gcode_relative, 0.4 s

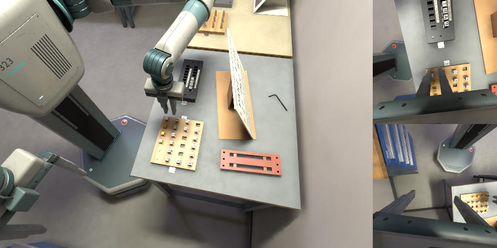R 393 -261 1074, 0 0 -100, 0 100 0, 128. L 431 153 870, 0 0 -100, 97 26 0, 22. Base. Camera 701 -162 1540, -24 38 -89, 89 44 -5

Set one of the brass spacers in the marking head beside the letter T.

T1 G91 G1 X-0.1 Y-0.7 Z-0.1
T2 G91 G1 X-1.4 Y-29.7 Z-10.2
